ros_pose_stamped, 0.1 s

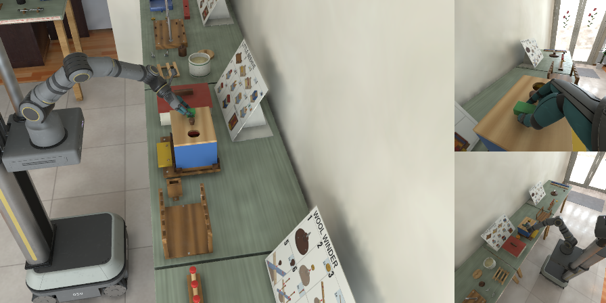R 634 -5 206, 71 2 -70, 1 -100 -2, 10, tips 13 23 104, 13 54 105, 5 37 57. Base. Camera 544 -1462 1350, 12 72 -69, 99 -17 0
pose: {position: {x: 0.6344, y: -0.0046, z: 0.2057}, orientation: {x: -0.923, y: -0.001, z: -0.385, w: 0.011}}
gripper: {position: 0.0097}
thumb: {thumb_x: 0.0125, thumb_y: 0.0230, thumb_z: 0.1043}
index: {index_x: 0.0126, index_y: 0.0540, index_z: 0.1054}
middle: {middle_x: 0.0053, middle_y: 0.0366, middle_z: 0.0566}
base: {forward: 0.0000, left: 0.0000, turn_left: 0.000}

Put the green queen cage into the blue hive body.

pose: {position: {x: 0.6336, y: -0.0046, z: 0.1894}, orientation: {x: -0.923, y: -0.001, z: -0.385, w: 0.011}}
gripper: {position: 0.0000}
thumb: {thumb_x: 0.0131, thumb_y: 0.0279, thumb_z: 0.1032}
index: {index_x: 0.0130, index_y: 0.0499, index_z: 0.1045}
middle: {middle_x: 0.0052, middle_y: 0.0366, middle_z: 0.0571}
base: {forward: -0.0002, left: 0.0002, turn_left: 0.000}
